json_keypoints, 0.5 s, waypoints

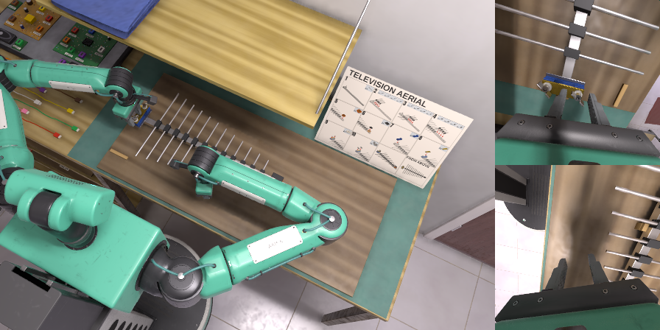R 374 -139 97, -1 0 -100, 92 40 -1, 40. L 487 211 93, 1 0 -100, -100 -9 -1, 40. Base. Camera 8 -413 1343, 37 15 -92, 45 -89 4
{"right": {"points": [375.2, -138.1, 217.2, 346.5, -150.5, 97.5, 401.8, -126.7, 96.9]}, "left": {"points": [486.4, 211.5, 213.4, 457.4, 208.7, 93.2, 517.2, 214.2, 93.6]}, "base": [0.0, 0.0, 0.000]}

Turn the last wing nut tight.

{"right": {"points": [375.2, -138.1, 217.2, 346.5, -150.3, 97.5, 401.8, -126.5, 96.9]}, "left": {"points": [485.7, 211.6, 213.4, 476.8, 210.3, 93.4, 496.7, 211.9, 93.5]}, "base": [0.0, -0.1, 0.000]}
